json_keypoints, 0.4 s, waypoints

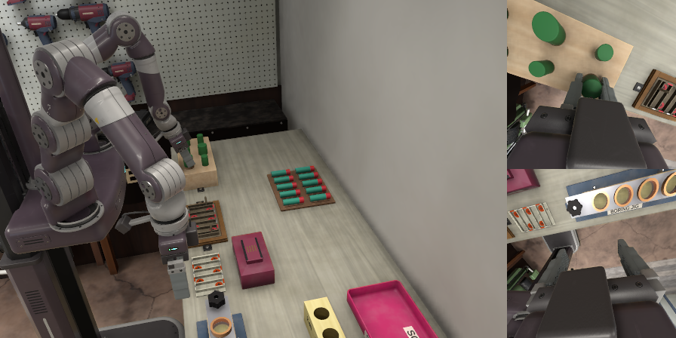R 305 -451 224, 0 0 -100, 0 -100 0, 94. L 342 249 92, 30 6 -95, 20 -98 0, 34. Base. Camera 368 -1106 843, 13 85 -52, 98 -18 -6
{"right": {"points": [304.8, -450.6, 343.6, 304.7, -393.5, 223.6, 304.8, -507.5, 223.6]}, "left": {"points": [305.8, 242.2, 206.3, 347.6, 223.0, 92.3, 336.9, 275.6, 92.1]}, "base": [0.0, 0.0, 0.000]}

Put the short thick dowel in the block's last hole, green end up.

{"right": {"points": [304.6, -450.2, 343.8, 304.6, -393.2, 223.8, 304.7, -507.2, 223.8]}, "left": {"points": [305.6, 242.0, 197.3, 344.2, 239.4, 83.2, 340.2, 259.0, 83.2]}, "base": [-0.3, 0.0, 0.000]}
